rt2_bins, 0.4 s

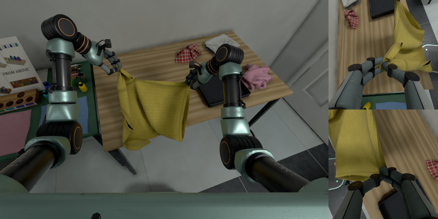R 623 -116 997, 26 45 -85, 97 -13 23, 0, tips 0 -3 142, 12 -1 143, -12 7 146. L 624 200 1088, 25 -45 -85, -97 -11 -23, 0, tips 0 5 142, 12 -7 145, -12 -7 145. Base. Head 0 57. Camera 123 1 1548, 54 0 -84, 0 -100 0

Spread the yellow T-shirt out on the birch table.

0 128 128 128 128 128 128 255 128 128 128 128 127 128 128 128 128 128 128 128 128 128 128 255 128 128 128 128 128 128 128 128 128 208 128 129 128 128
